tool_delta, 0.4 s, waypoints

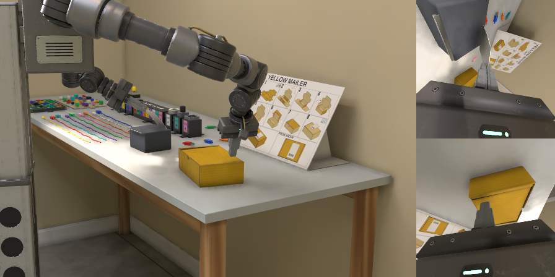R 77 494 1909, -14 90 42, -94 1 -33, 0. L -231 437 2310, 87 49 0, 47 -83 29, 0. Base. Camera 595, 0 23 97, 100 -1 0

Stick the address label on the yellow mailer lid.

R500499500500500500500 L378529614503488507501 B500500500
